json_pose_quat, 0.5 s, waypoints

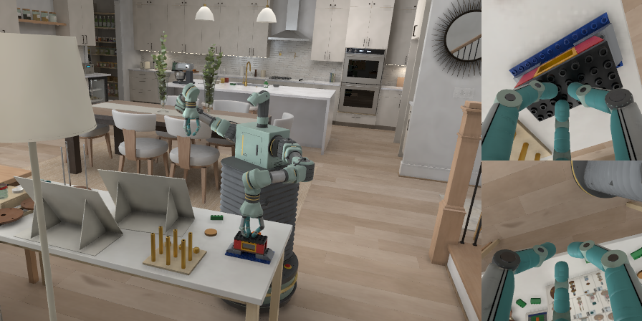R 326 -275 344, 0 0 -100, 28 96 0, 18, tips 0 -17 147, 15 8 147, -15 8 147. L 549 477 94, 1 -1 -100, -52 85 -1, 15, tips 0 17 146, 13 -7 145, -13 -7 145. Base. Camera 1527 1453 833, -65 -70 -29, -74 67 5
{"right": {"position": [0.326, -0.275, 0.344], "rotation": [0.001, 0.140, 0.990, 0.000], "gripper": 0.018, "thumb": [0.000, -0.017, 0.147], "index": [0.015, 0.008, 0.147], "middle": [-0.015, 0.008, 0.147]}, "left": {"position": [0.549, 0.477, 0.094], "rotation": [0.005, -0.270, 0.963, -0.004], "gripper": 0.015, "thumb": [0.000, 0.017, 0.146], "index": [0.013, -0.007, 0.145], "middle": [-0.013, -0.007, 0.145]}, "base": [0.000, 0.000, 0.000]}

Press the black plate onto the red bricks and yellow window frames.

{"right": {"position": [0.327, -0.275, 0.343], "rotation": [-0.002, 0.140, 0.990, -0.001]}, "left": {"position": [0.548, 0.476, 0.068], "rotation": [0.006, -0.271, 0.962, -0.020], "gripper": 0.000, "thumb": [0.000, 0.008, 0.142], "index": [0.003, -0.002, 0.139], "middle": [-0.003, -0.001, 0.139]}}
